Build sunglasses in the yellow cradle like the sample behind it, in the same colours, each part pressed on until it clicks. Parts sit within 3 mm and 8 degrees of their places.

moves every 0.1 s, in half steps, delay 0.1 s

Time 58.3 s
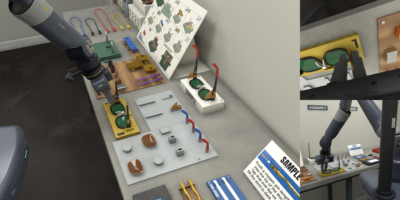C540 R464660444529595511465500594014e421531401

R498474499
R498454499501500498500
R504450501
R518456506501500498500
R543470513
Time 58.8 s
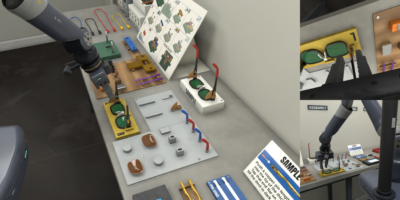C540 R465651444530595511465500594026e418526397

R565482517500500500494
R580494508
R586500490
R591508474
R598512464500500500500
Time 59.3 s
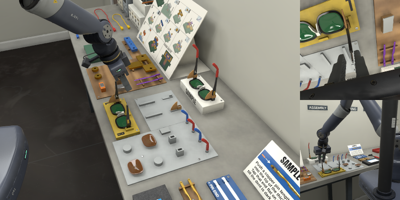C540 R487649445530595511465500594020e429531396

R603512461
R602512460
R591516467500500500500
R578522477
R555526487
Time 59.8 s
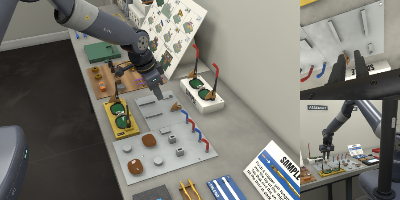C540 R510653437529595511465500594020e444541393

R535526497
R514514501
hold
hold
hold
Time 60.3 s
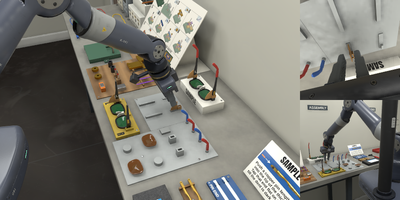C540 R517657436529595511465500594020e447546393

R503512500
R507526500
R507530500
R504524501
R503512500
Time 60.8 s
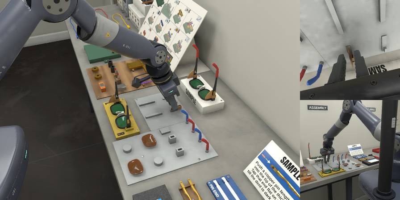C540 R519663437529595511465500594020e450550395

hold
hold
R497498498500500500480
hold
hold
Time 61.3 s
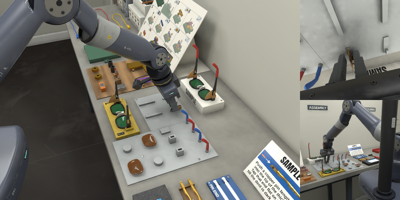C540 R519664437529595511465500594008e450550395

hold
hold
hold
R500476497
R495452496
R481444488
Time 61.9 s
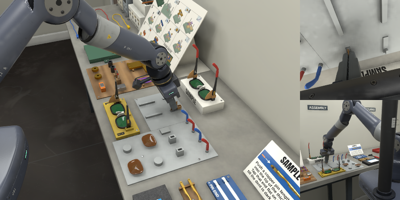C540 R519660437529595511465500594001e448547394

R466446479
R446444469
R431444459
R423442453
R421444452
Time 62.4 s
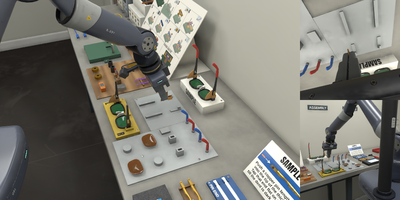C540 R504644428530595511465500594001e436531386

R420440453
R420442453
R423446453
R427452457
R440470464
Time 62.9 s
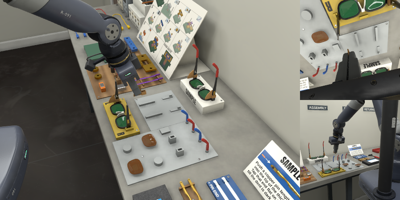C540 R486631417530595511465500594001e416515373

R455492473
R475514483
R487522490
R495518496
hold
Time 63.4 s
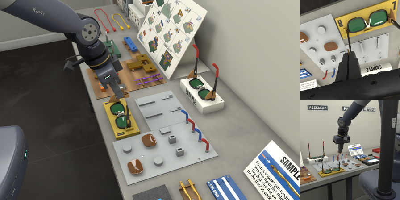C540 R477631412529595511465500594001e413514371

hold
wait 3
R501498498
hold
R501500498
hold
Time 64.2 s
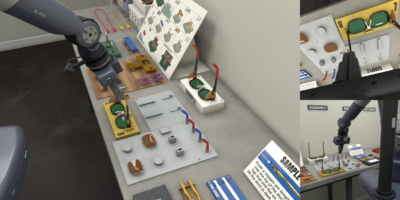C540 R477632412529595511465500594001e413514372

hold
hold
R498502499
R498506499
R498508499
R500508497
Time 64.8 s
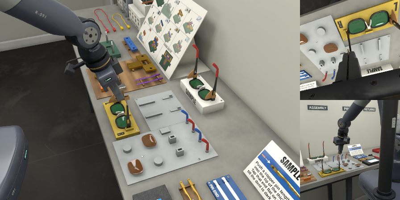C540 R477633412529595511465500594001e414514372

R500510497
R500512497
R498512499
R498510499
R498508499
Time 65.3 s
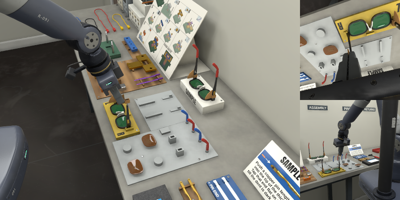C540 R477636412529595511465500594001e416515374

R500510497
R500510497
R498510499
R498510499
hold
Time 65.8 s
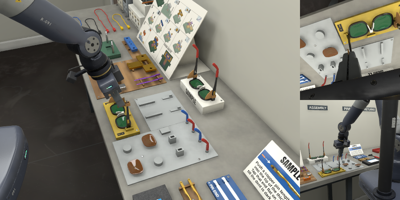C540 R477639412529595511465500594001e418516375

hold
hold
R498520499
R497542498
R497552498
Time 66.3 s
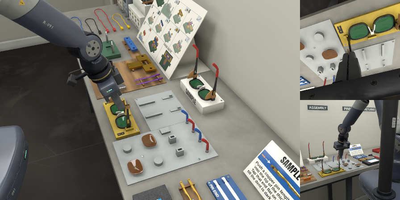C540 R477644412529595511465500594001e421518377

R497548498
R497546498
R497540498
R497534498
R500528497
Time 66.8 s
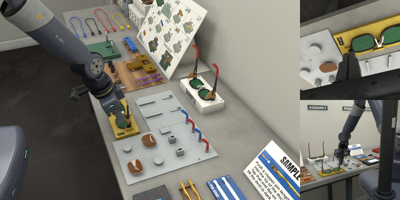C540 R476656412529595511465500594001e429524383

R500522497
R500516497
R498516499
R500518497
R500518497
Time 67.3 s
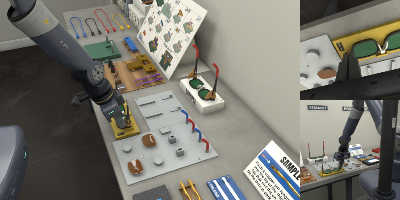C540 R476659412530595512465500594001e431526385

hold
hold
R500510497
R500506497
R500502497
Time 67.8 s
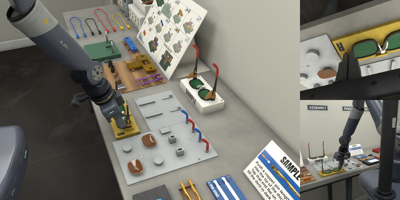C540 R476659412530595511465500594001e431526384

R498500496498500503513
hold
hold
R500498500
R500494500500500500512
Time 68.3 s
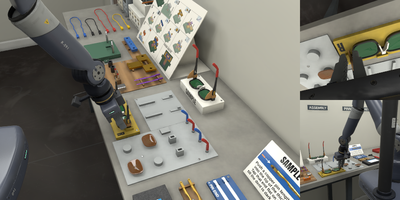C540 R476660412529595510465500594014e431526385

R498474499501500498500
R498454499502500497500
R506448502
R521454506501500498500
R546470513
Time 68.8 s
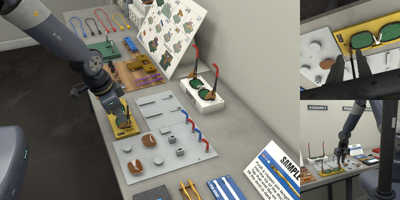C540 R478650413530595511465500594026e425521380

R568482517
R581496507497500508500
R583504491495500514500
R590512476493500520500
R594514466493500522500
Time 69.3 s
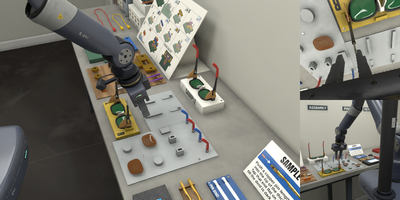C540 R500649413522597508465500594026e437529380

R598516464492500524500
R596516468491500521500
R593518484493500515500
R587518502495500509500
R566514513
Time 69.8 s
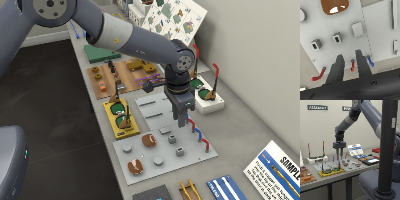C540 R525654407504600501465500594026e457549380

R546508513
R524502508
hold
hold
hold
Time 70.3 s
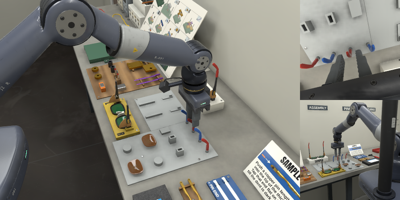C540 R532656409504600501465501594026e461555381

hold
R503512500
R507524500
R509528502
R507522500
R503512500
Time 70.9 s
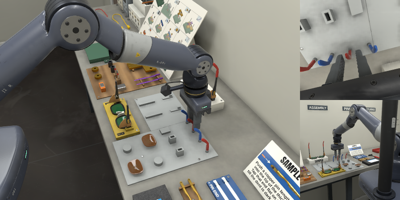C540 R533661410504600501465501594026e463560382

hold
hold
R498496499500500500474
hold
hold
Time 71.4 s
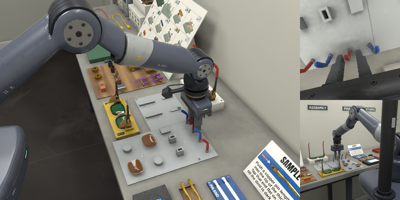C540 R534662410504600501465501594020e463560382

hold
hold
hold
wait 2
R498474499
R496450499
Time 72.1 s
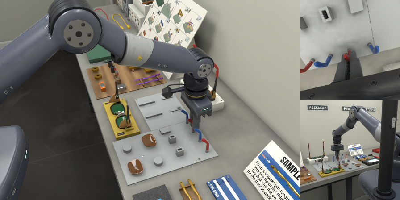C540 R534660410504600501465501594005e462560382

R485440503
R471446511
R449456527499500502500
R425464541
R411466550500500503500
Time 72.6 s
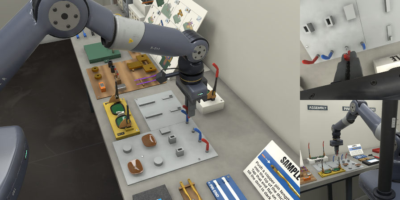C540 R526648414504600500465501594005e454547384

R404464552500500503500
R404464552
R404464552500500503500
R404464552
R404464552500500503500
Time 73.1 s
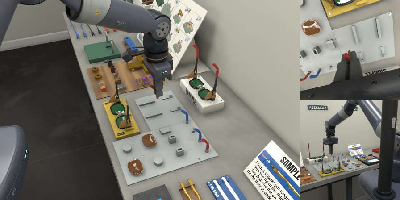C540 R500639429502600500465501594005e438533388

R405466551499500504500
R407466552
R415470548
R424476540
R446492527
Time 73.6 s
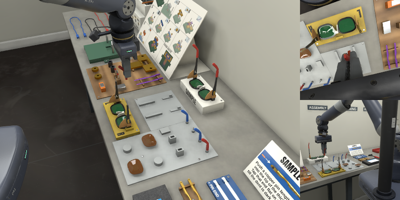C540 R476630443501600500465501594005e424526392

R472506514500500503500
R488508506
hold
R500500497
hold
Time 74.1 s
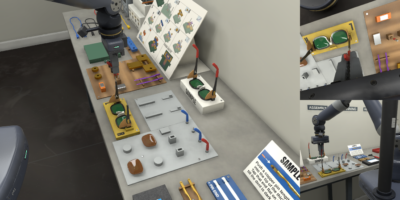C540 R470631446500600500465500594005e423526393

hold
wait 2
R500502500
R501506498501500498500
R500510497
R500510497
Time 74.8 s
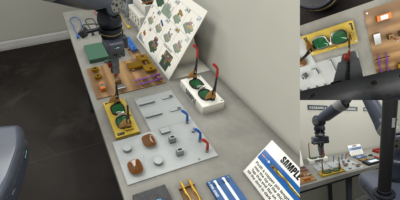C540 R471632446500600500465500594005e423527393

R498510499
R498510499
R498510499
R500512497
R500514497
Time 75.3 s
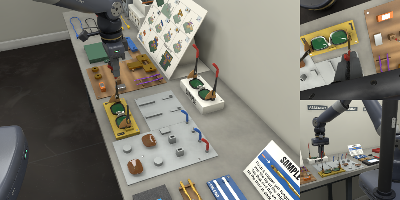C540 R471635446500600500465500594005e424528394

R500512497
R498514496
R498518496
R498520496
R498516499
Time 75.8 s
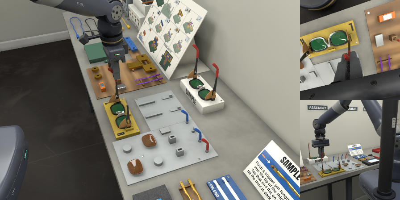C540 R471637446500600500465500594005e425528395

hold
R501500498
R500500497
hold
hold
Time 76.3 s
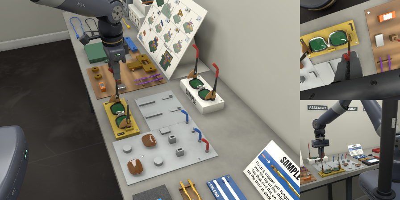C540 R471637446500600500465500594005e425529395

hold
hold
R500500497500500500510
R498500496500500500509
hold
hold
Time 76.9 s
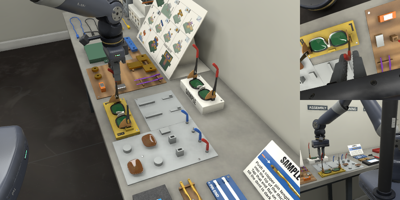C540 R471638446500600500465500594014e425529395

R500496500500500500512
R516496505
R537494511500500500506
R548496504
R547500488
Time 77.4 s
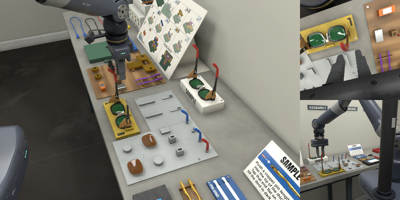C540 R477637448500600500465500594024e428531396

R549506462501500498500
R550514438
R557518420501500498500
R561520414
R563520415500500497500
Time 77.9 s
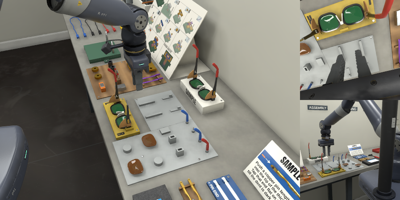C540 R492641431500600501465500594024e437533389

R563520415
R563520412500500497500
R563518412
R563518412500500497500
R563520412
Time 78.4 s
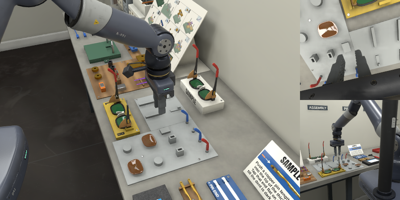C540 R510647408502600500465500594024e447537379

R564520413501500498500
R561520414502500497500
R559518424
R556516437
R558516464
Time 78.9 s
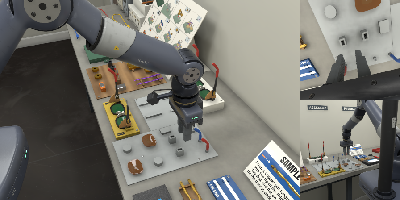C540 R528653386503600502465500594024e457545369

R560516491
R552514507
R543510510
R524504508
hold
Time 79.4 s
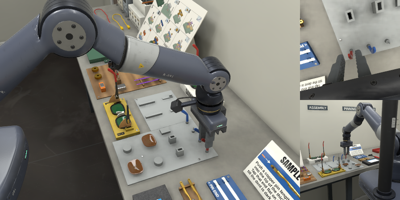C540 R539656388503600501465500594024e465556370

hold
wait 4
R497498500
hold
hold
hold
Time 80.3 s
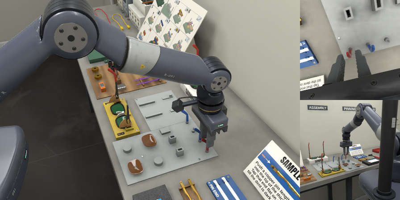C540 R539656388504600501465500594024e465556370

R503510500
R507524500
R507528500
R506522502
R502512501
hold
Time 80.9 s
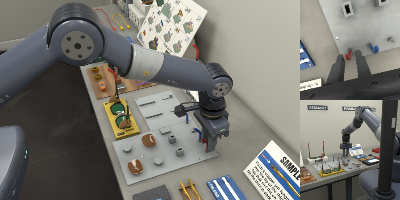C540 R541662389504600501465500594024e467561371

hold
R498498499498500499476
hold
hold
hold
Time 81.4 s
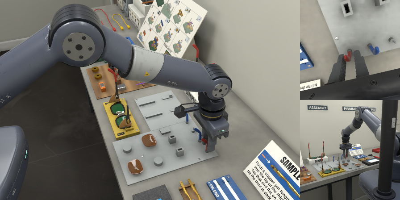C540 R541662389504600501465501594007e467561371

hold
hold
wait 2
R498476499
R496454499
R486442502
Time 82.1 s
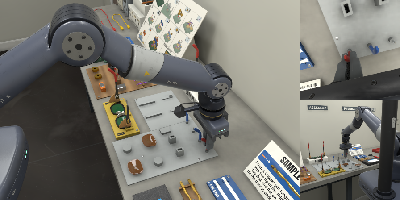C540 R541659389504600501465501594005e466558371

R474446508
R454454517
R435464526
R420464532500500503500
R411464537
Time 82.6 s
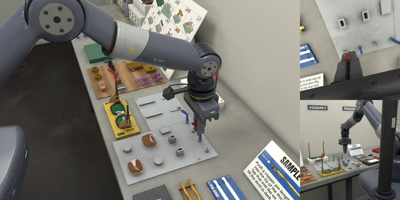C540 R530647394504600501465501594005e455543372

R408464538
R408464538498500503500
R408462538499500504500
R405464538
R406464536500500503500
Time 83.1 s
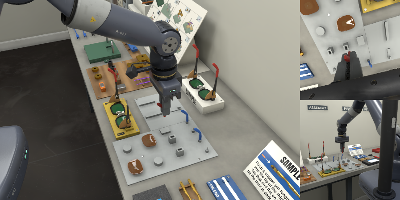C540 R505637404502600500465501594005e439528376

R408464538
R419470533500500503500
R434478527
R457494517500500503500
R475506509
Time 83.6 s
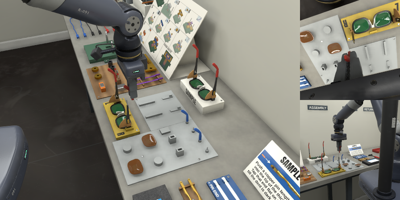C540 R484630413501600500465500594005e426520377

R490508503
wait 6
R500500497
hold
hold
hold
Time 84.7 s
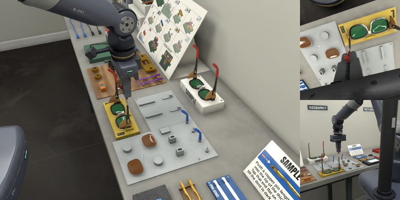C540 R482631414500600500465500594005e426521377

R498500499
R498502499
R498506499
R498510499
R498510499
R498510496
R498510496
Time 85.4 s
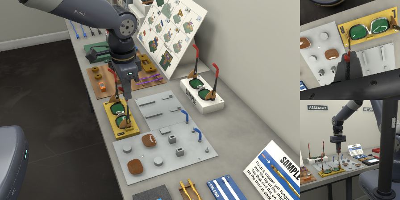C540 R482634414500600500465500594005e427521378

R498510499
R498512499
R500512497
R500512497
R498514499
